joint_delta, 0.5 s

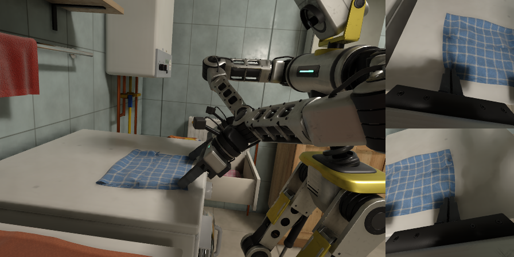R joints 91 12 -124 121 -147 91 132, 416 -53 867, 73 -11 -67, -15 -99 0, 2. L joints 75 53 -103 126 -155 62 81, 452 150 867, 65 -15 -75, -22 -98 0, 2. Torso joints 404. Base. Camera 486 688 1120, -8 -97 -22, -99 7 8

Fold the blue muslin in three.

R528526535504559466450502 L535486517491585524472503 B500500500
